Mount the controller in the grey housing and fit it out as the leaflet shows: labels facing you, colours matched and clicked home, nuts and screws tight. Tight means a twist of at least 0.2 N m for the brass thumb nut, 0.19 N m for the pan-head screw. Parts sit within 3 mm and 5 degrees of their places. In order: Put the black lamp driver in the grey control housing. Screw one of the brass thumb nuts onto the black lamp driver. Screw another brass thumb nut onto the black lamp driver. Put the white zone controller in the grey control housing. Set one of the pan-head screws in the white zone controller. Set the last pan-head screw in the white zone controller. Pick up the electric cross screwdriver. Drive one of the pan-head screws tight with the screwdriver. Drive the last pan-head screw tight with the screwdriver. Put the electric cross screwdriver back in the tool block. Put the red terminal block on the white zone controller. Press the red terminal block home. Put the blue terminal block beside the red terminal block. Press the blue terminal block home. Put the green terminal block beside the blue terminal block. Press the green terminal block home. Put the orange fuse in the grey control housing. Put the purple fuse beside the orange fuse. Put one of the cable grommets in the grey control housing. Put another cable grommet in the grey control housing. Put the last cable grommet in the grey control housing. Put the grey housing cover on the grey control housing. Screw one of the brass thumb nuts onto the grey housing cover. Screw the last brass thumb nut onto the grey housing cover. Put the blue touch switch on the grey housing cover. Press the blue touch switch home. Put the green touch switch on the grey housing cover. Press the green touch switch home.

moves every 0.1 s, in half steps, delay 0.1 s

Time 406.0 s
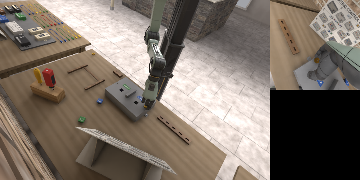C545 R549688407504598517478518404043t520514648i520599650m508552590r487548579e549632513

R491500504i499499499
hold
hold
R498500498496500503500t500502500i499499500
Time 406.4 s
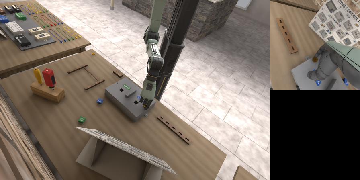C545 R547688407504598517478517404044t520513648i520601649m508552590r487548579e548633513

R497496496493500504500t500506500
R497494496490500502500t500509500
R499494496488500502500t500511500
R499496494488500502500t500510500
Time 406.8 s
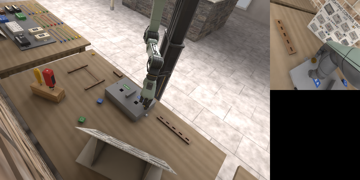C545 R546687406502599511477511403037t520520649i519600650m508552590r487548579e548633515

R498498492490500502500t500501500i501498500
R498500492490500502500t500500499i501493500m500500499r500500499
R499500494490500502500t500498500i500498500m500501500r500500501
R499500494490500502500t500502500i500497500
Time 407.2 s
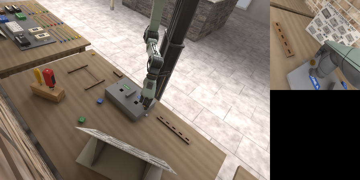C545 R546687404501600503477503403030t520525648i520596650m508552589r487548579e548634518

R499498494488500502500i500495500r500500501
R499500494488500502500i500491500
R499502494490500502500t500502500i500489500m500499500
R497508496t500502500i500490500
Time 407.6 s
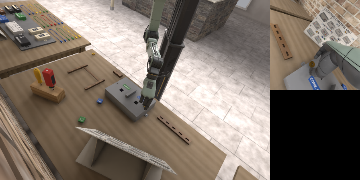C545 R546687402499600495477495403026t520526648i520590650m508553590r487548580e548634521

R498516498t500503500i500496500
R500516500i500497500
R500512500t500499500i500499500
R500506500t500504499i501494499m500500498r500500498
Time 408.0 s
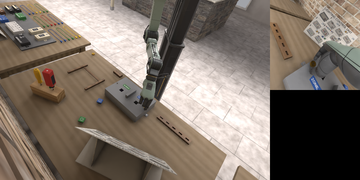C545 R545690402498600494477494403019t520529648i520583650m508552590r487548580e548634522

Rt500502500i500499500m500501500r500500499
Rt500503500i500498500m500501500
Rt500507499i500494499m500500497r500501497
Rt501513497i502487497r500500496
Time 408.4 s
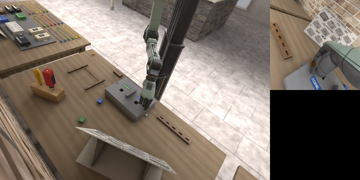C545 R545690402498600494477494403017t520531648i520581650m508553589r487548579e548634522

Rt502522494i503479494m500500496
Rt503529490i505473490m500500496r500500497
Rm500500496r500500497
Rt503529490i505473490m500500496r500500497
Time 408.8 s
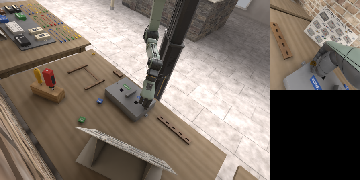C545 R545690402498600494477494403009t520536647i522575649m508552583r487549574e548634522

Rt503526491i503476491m500500496r500501497
Rt502518495i500483495m500500496r500501497
Ri499484495m500500497r500501497
Rt503521493i501481493m500501497r500501497
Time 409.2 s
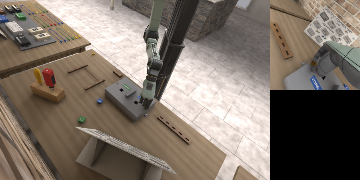C545 R546690402498600494477494403009t519536648i522575649m508552578r487550570e548634522

R498502500498504500500t505526491i504476490
R496502501498516500500t505529490i505473489m500501498r500502498
R496502501500530500500
R498502500500536500500
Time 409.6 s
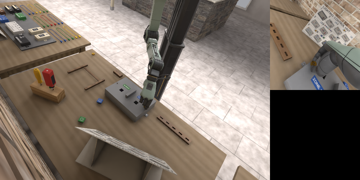C545 R546690402498600494470493405009t519536648i524574649m508554576r487551567e549634522

R498502500500536500500t506528490
R498502500500536500500
R496502501500536502500
R494500501500536502500t508528490
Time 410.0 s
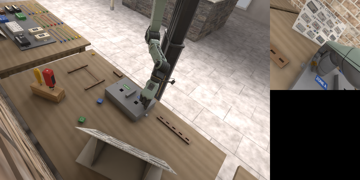C545 R546690401497600494445493417007t517537647i525573649m508554575r487552567e551634519

R495502503500536502500
R495502503500538500500t510528489
R495502503502538500500
R495502505502536502500t513528489
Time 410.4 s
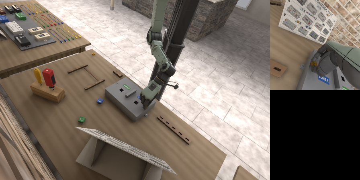C545 R546690401496600495425493435007t515537647i525573649m508554575r487552567e553632513

R498500502500536502500
R498500500500536500500
R498500500502536500500
R500500500502538500500t514529489
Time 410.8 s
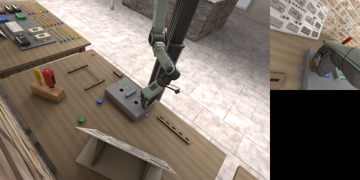C545 R545690402494600496410493457007t517537647i525573649m508554575r487552567e556630506

R500500500500538502500
R500500500500536502500
R500502500500536500500
R500502500502536500500
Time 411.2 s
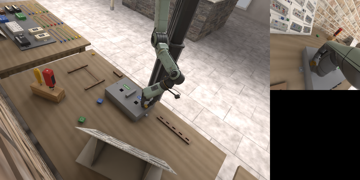C545 R545690402493600498402493484007t518537647i525574649m508554575r487552567e559626497

R500502500502536500500t515529489
R500502500500536500500
R500502500500534500500
R500500500502522500500
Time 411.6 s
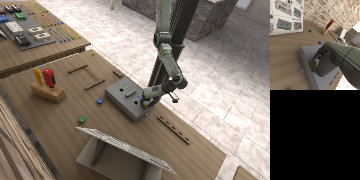C545 R546690402493600500401493510007t517537647i525574649m508554575r487552567e561620487

hold
hold
R502502498501502504500t511522493i500479492
R502502498502502508500t504508498i500493498
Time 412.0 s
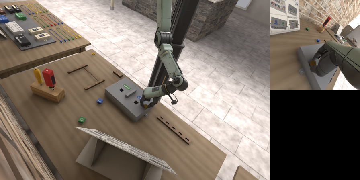C545 R545690402493600501402493516008t519537647i525574649m508554575r487552567e562618483

Rt500499500i501500500
R500502500500500502500i501500500
Rt501499500i500500499
Rt501499500i500500499
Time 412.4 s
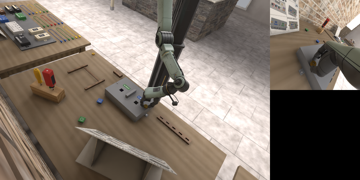C545 R546690402490599502402489516010t518535647i525576650m508554575r487552567e563617481

Rt501498500i500502500
Rt501498500
R502502500500498500500t502498500
R500502500500484498500t502498500i500499500
R500500500500470498500
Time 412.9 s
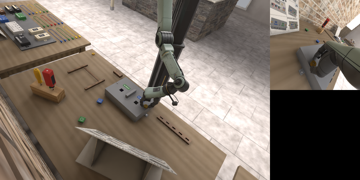C545 R546690402490599502402490516013t519534647i525578649m508554575r487552567e563617482

R498498502498466502500t500498500i499500500m500499502r500499502
R500496502499466506500
R501498504499464506500t498500500m500500502
R500500502499464504500t497502500
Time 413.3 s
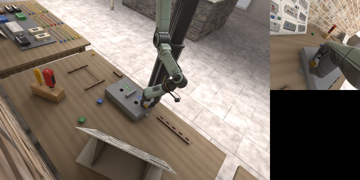C545 R546690402489599500401489492016t522530648i524577649m508553577r487551568e561623491

R500500502499464504500
R498500502497464505500
R498502502496466503500
R498502502498466500500
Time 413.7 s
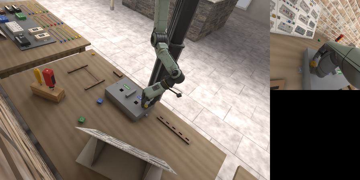C545 R546690402486599495408485465015t520532648i524578650m508553578r487551569e558628502

R498502500500464500500
R498504500500464500500
R498504500500466500500
R498504502500466498500
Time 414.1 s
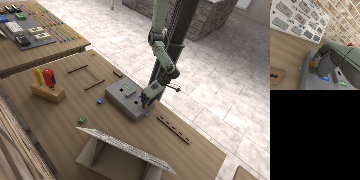C545 R546690402488599492421485441014t520532647i524578650m508553578r487551569e555632512

R498504502500464498500t498499500
R498504500502464498500
R498504500504466497500t498498501
R496502501504466497500
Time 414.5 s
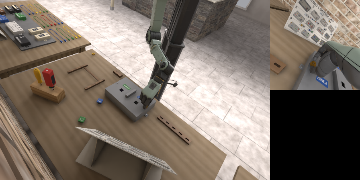C545 R546690402491599490439487422013t520533647i524578650m508553578r487551569e552634519

R498504500504464497500
R498504500504464497500t499498500
R498504500505466497500
R498504498505468497500
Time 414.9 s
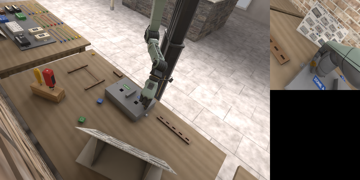C545 R546690402496600491462490408014t519533648i524578650m508553578r487551569e549634522

R498504498502480500500t499499500
R498502500500494500500
Rt500500499
hold
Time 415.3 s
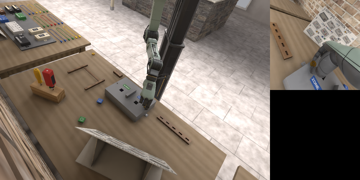C545 R545690402498600493477493403014t519532648i524578650m508553578r487551569e548634522

R500502498t500499501i496502501m500499512r500497511
Rt500501502i497498501
hold
Rt500503501i500494500
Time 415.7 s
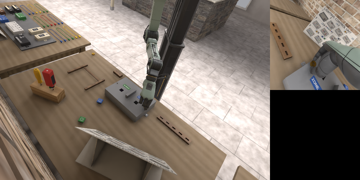C545 R545690401498600493477493403015t519532648i521579650m508552587r487548577e548634522

Rt500505500i500493500
Rt500506500i500498499
Rt501502500i501495499
Rt502514496i503485495m500500498r500501498
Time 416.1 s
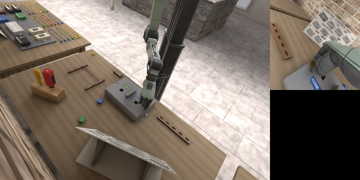C545 R545690401498600493477493403012t519533649i521576651m508552589r487548580e548634522

Rt503525492i505473490m500499496r500500496
Rt504534487i506465485
Rm500500496r500500496
Rm500500496r500500497
R500504500500500500500t505532488m500500496r500500497
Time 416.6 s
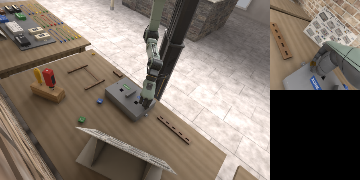C545 R545690401498600493477493403008t518535648i522573650m508552585r487548576e548634522

Rm500500496r500501497
hold
R500504500500502500500m500500496r500501497
R500504500500516500500
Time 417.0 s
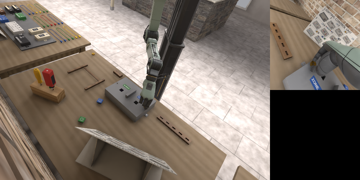C545 R545690401498600493477493403008t518536648i522573650m508552580r487549572e548634522

R500504500500530498500t506532488m500501497r500501497
R500504500502534500500
R500504500502536500500
R498504502500538500500t511532488m500501499r500502499
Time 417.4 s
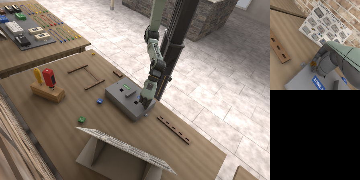C545 R546690401498600494461493408008t515536648i522573650m508553577r487550568e549634520

R498504502500538502500
R498504502500538502500
R500504502500536500500t513533488
R502502500500536500500
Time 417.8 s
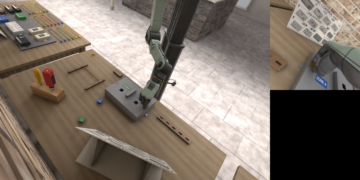C545 R545690402496600495437493423008t515536648i522573650m508554576r487552567e552633516

R504502499500536500500
R502502500500536500500t514532488i505468486
R502502500502536500500
R502502502502538500500
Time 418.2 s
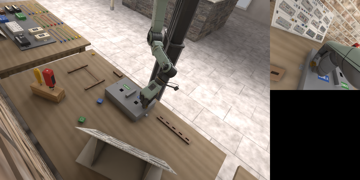C545 R545690402495600495419493442007t513537648i522572650m508554576r487552567e554631510

R502502502500538502500t517532488i506469486
R503502504500538502500
R503502504502538500500t521532488i506470487
R503502505502538500500
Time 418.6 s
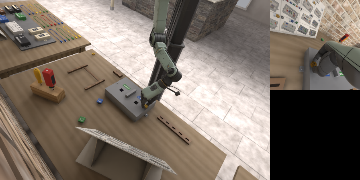C545 R545690401493600497406493466007t509537647i521572650m508554576r487552567e557628501

R505502497498538500500
R506502489500538500500
R505502487500536500500
R505502487500536500500t518528489
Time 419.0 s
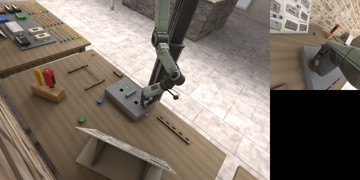C545 R545690403493600500400493493004t514540647i521572650m508554576r487552567e560624492

R506500489500534498500t510527490i506468486
R500502498500496500500
hold
Rt510523491i506471486
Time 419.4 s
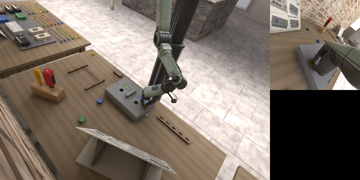C545 R545691405493600502401493508000t513545645i522568649m508554576r487552567e561621488

Rt505509497i505475488
hold
Rt506510497i505473487
hold
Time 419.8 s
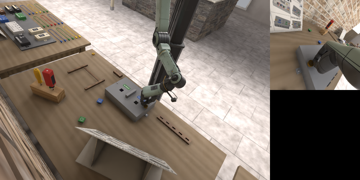C545 R544691405492600502400492505000t516559641i522565649m508554576r487552567e560622489

R511498483t506503500i504479491m500500502r500499502
R514498479498500500500t504487505i500498498m500500505r500497507
R515498476t504474507i498513501m500500508r500499508
R517498474496498501500t503472508i498515501m499499511r500497509
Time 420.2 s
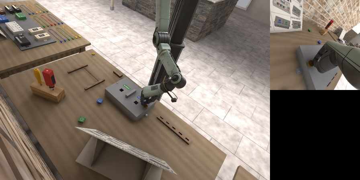C545 R544690405492600502401492506000t514560641i522566649m508554578r487551570e561621488

R517500474496498503500t504469508i498513500r500499506
R515506476t512467508i499507500m500499505
R514508481498498500500t512465508i500502500m500500502
Rt515462508
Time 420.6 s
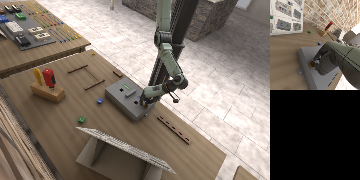C545 R545689402490599502401490505000t507551641i520581650m508553589r487549579e562619485

Rt517470505
Rt503502500
R498496502t498514499
Rt495516499
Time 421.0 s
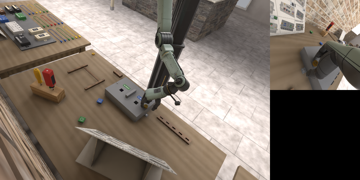C545 R547691400490599501401490505034t525515650i520582650m508553590r487549579e563619484

hold
hold
R502502498
R502502498
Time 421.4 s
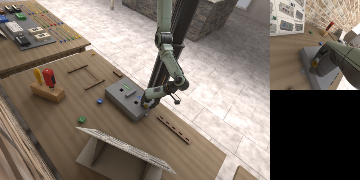C545 R547690400490599500401490505018t520530649i520582650m508553589r487549579e563619485

hold
hold
hold
R498464502t499499500i499501500
